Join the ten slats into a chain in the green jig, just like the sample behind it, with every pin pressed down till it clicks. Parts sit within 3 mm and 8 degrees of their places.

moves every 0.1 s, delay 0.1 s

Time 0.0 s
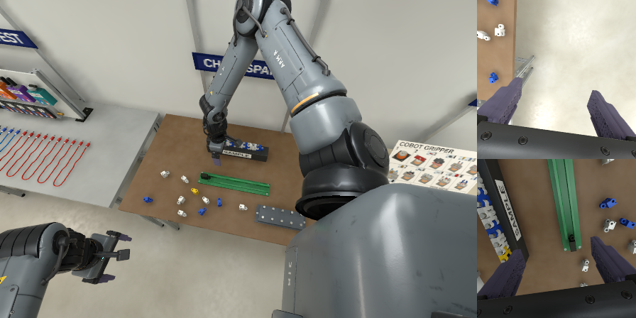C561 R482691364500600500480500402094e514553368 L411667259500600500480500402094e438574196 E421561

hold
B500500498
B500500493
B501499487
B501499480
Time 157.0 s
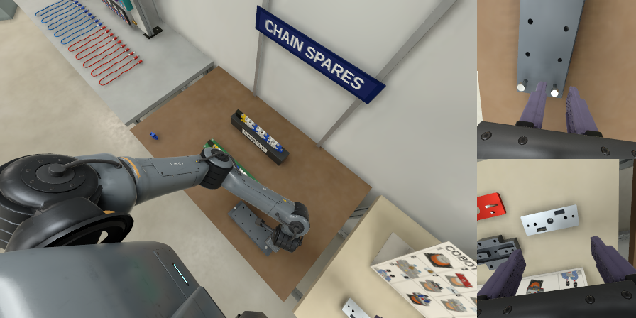C569 R617688180500600500431500573094e602550151 L538717248500600500571500570030e483631296 E547569

L501500498
hold
hold
L500505501
L500509501
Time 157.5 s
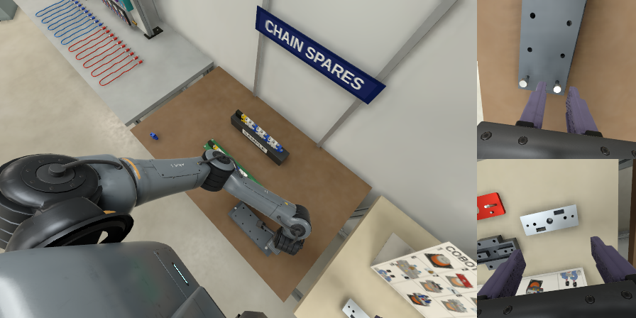C569 R617688180500600500431500573094e602550151 L539717247500600500571500570030e484631294 E547569

L500509500
L500507500
L500504500
hold
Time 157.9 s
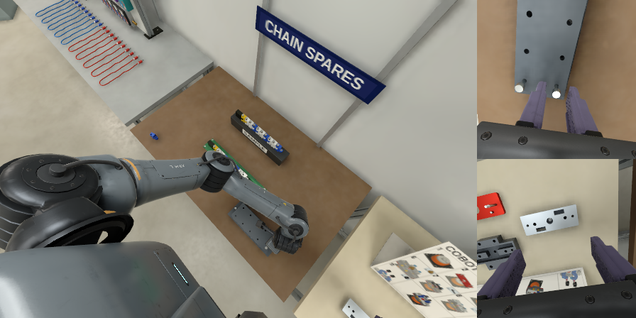C569 R617688180500600500431500573094e602550151 L539721248500600500571500570030e483632293 E547569

hold
L500500500500501500470
hold
hold
hold
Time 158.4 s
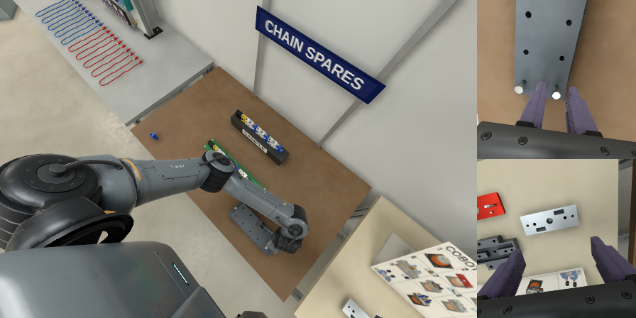C569 R617688180500600500431500573094e602550151 L539721248500600500572500570025e483632293 E547569

hold
hold
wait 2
L500491500
L500482500
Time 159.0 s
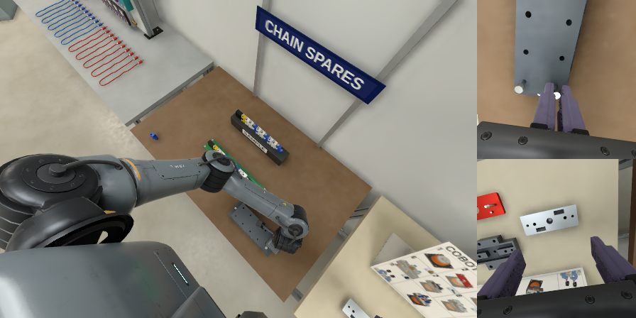C569 R617688180500600500431500573094e602550151 L539721248500600500572500570010e483632293 E547569

L500473501e509488510
L499469504e514479517
L494476515e509477524
L488486526e500477532
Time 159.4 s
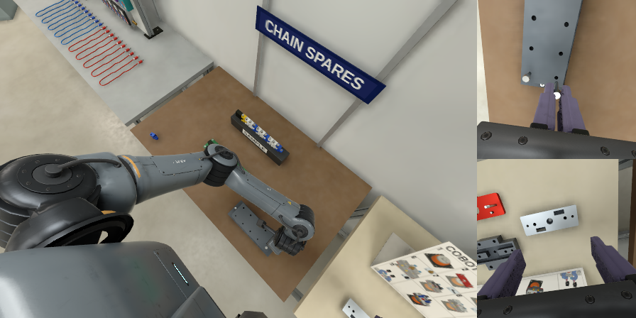C569 R617688180500600500431500573094e602550151 L539710248500600500572500570010e486627298 E547569

L481494540e493472543
L477498550e488464549
L474500556e478467548
L474500558e467477542
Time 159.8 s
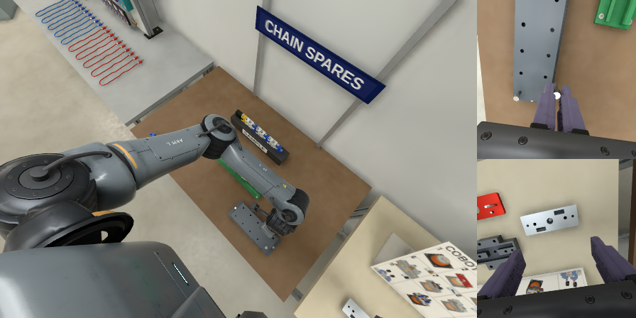C569 R617688180500600500431500573094e602550151 L531707264500600500572500570010e484615315 E547569

L473500557e460484536
L474500557
L474500557
L475500557
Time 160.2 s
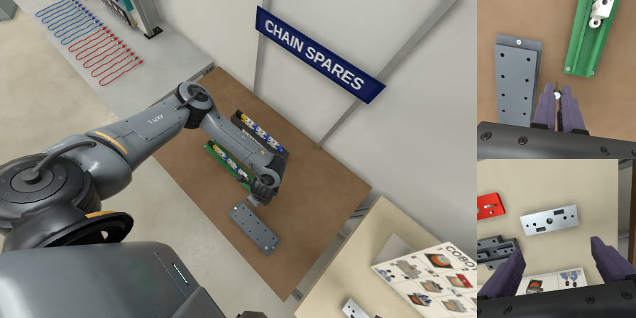C569 R617688180500600500431500573094e602550151 L519707290500600500572500570010e467606332 E547569

L477501552
L480503545
L486503531
L492502517
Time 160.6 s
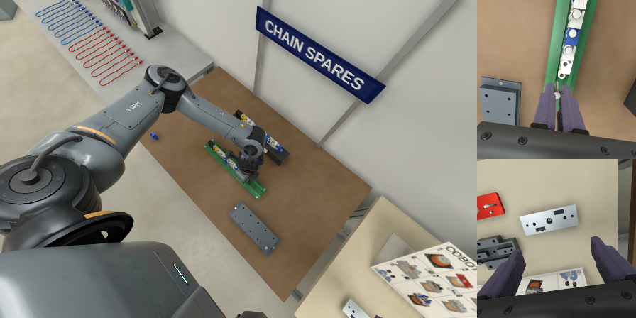C569 R617688180500600500431500573094e602550151 L509707312500600500572500570010e451601339 E547569

L497501507
hold
hold
hold
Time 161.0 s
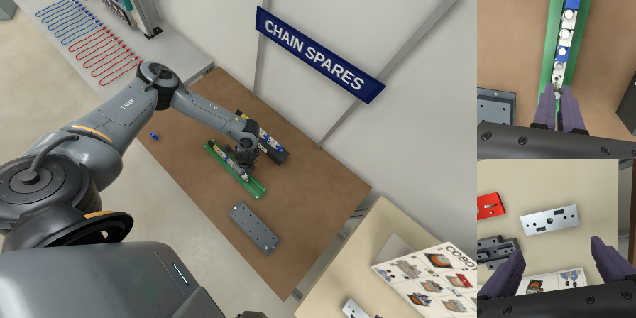C569 R617688180500600500431500573094e602550151 L507708317500600500572500570010e448600340 E547569

L500504500
L500507501499500499500
L500509500
L499509500
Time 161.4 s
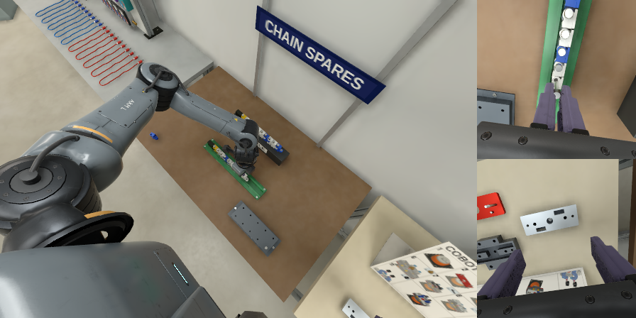C569 R617688180500600500431500573094e602550151 L507710317500600499572500570010e448601340 E547569

L500509500
L500509500
L500508500
L500507499500500500510
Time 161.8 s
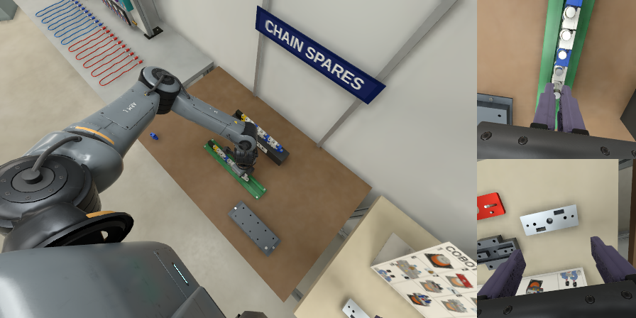C569 R617688180500600500431500573094e602550151 L507714317500600499572500570010e448603339 E547569

hold
hold
L500501500
hold
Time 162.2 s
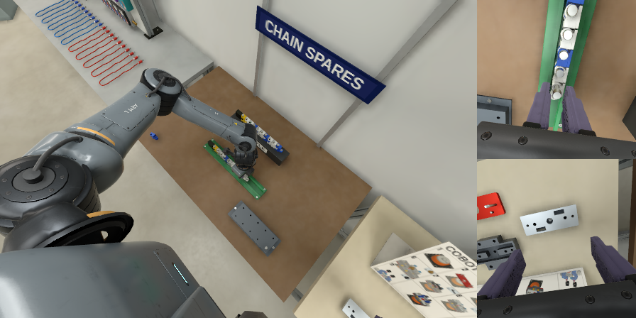C569 R617688180500600500431500573094e602550151 L507715317500600499572500570020e449604338 E547569

hold
hold
L500494500
L500489499501500501479
L500492500
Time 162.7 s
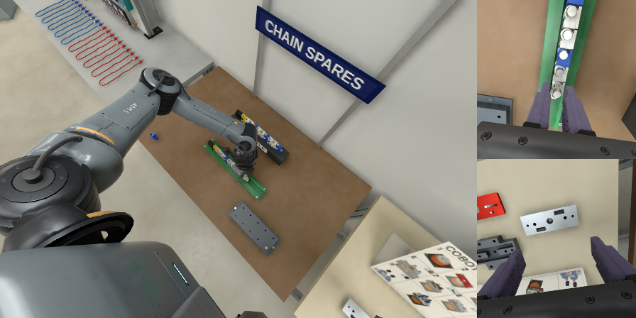C569 R617688180500600500431500573094e602550151 L507714317500600499572500570020e448603338 E547569

hold
L500500500
hold
hold
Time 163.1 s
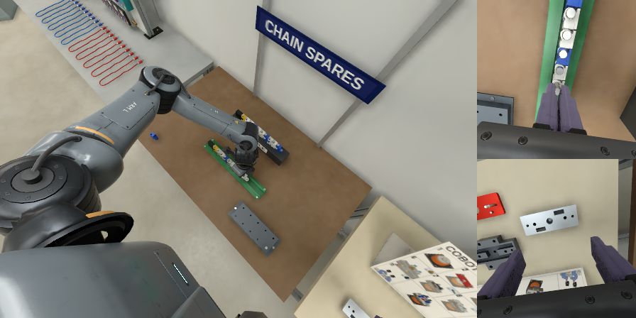C569 R617688180500600500431500573094e602550151 L507712317500600500572500570000e449602339 E547569

hold
hold
L500505500
L500510499
L499512499
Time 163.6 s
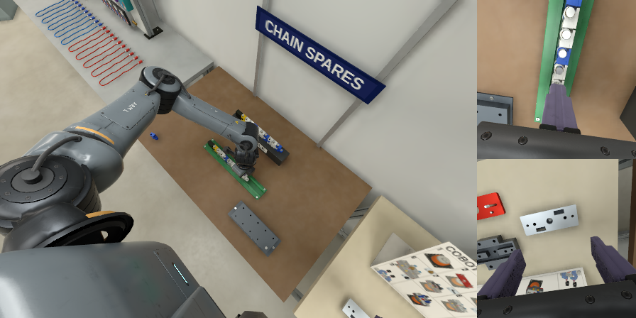C569 R617688180500600500431500573094e602550151 L507713317500600500572500570000e449603338 E547569

L499514499
L499515499
L499512499
L499508499
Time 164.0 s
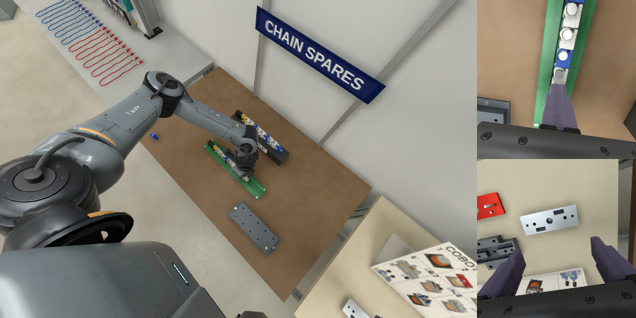C569 R617688180500600500431500573094e602550151 L507717317500600500572500570000e450605337 E547569

hold
hold
L499502499
L499497499500500500538
L498494500
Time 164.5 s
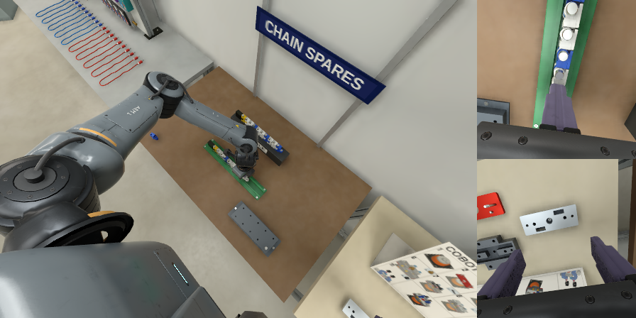C569 R617688180500600500431500573094e602550151 L507718317499600500572500570000e450605337 E547569

L496493503
L486496507500499499500
L473499513
L457500520500498500500
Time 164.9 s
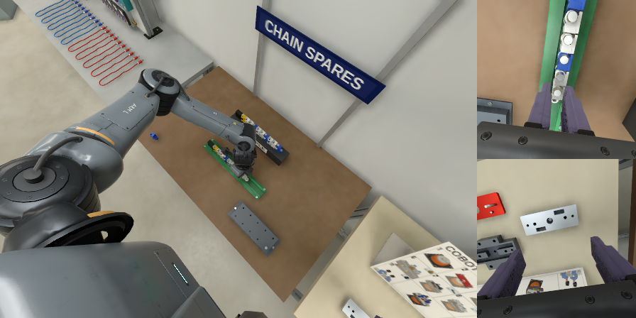C569 R618688180500600500431500573094e602550151 L504715318500600500571500570026e446604338 E547569

L447500526e454484506
L441500528500498500500e450481504
L440500529500498500500e449481500
L438501529500498500500e450482496
